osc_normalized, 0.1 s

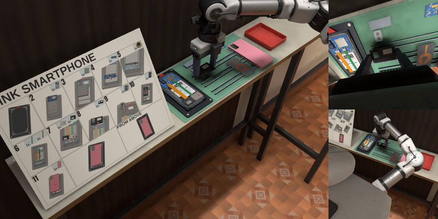R 729 161 40, 1 0 -100, 9 -100 0, 67. Base. Camera 95 782 783, 55 -40 -74, -58 -81 1

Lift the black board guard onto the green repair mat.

[-0.009, -0.033, -0.017, 0.000, 0.000, 0.000, -0.14, 0.000, 0.000, 0.000]
